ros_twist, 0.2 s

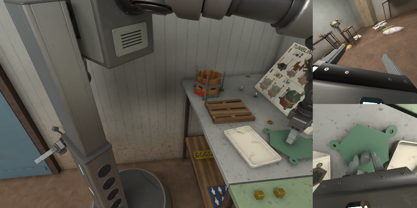R 447 -603 893, 0 1 -100, -98 19 0, 38. L -285 219 747, -99 -1 -14, 8 77 -63, 110. Base. Camera -263 -580 1422, 57 59 -57, 70 -72 -5

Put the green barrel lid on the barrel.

right_twist: {linear: {x: -0.001, y: -0.001, z: -0.032}, angular: {x: -0.04, y: 0.00, z: 0.00}}
right_gripper: {position: 0.000}
left_twist: {linear: {x: 0.000, y: 0.000, z: 0.000}, angular: {x: 0.00, y: 0.00, z: 0.00}}
left_gripper: {position: 0.110}
cmd_vel: {linear: {x: 0.000, y: 0.000}, angular: {z: 0.00}}
